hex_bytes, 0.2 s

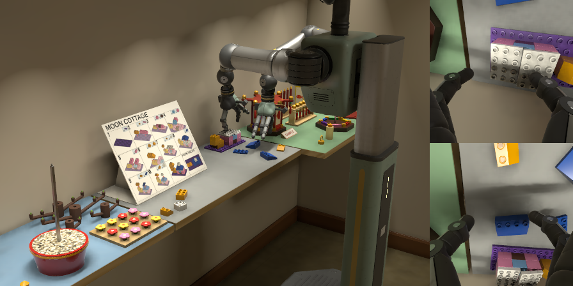R 231 756 2391, -1 100 -1, -43 -1 -90, 72, tips 0 -46 145, 23 103 129, 0 44 147, -23 101 131. L 80 732 2457, 14 97 19, -58 24 -78, 73, tips 0 47 145, 23 -102 130, 0 -44 147, -23 -99 132. Base. Camera 1603, 0 32 95, 100 0 0

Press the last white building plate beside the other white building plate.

7FF8077FF8008008006CC8008008008008008008008008008008008008008168768008008006CE80080080080080080080080080080080880E800800800
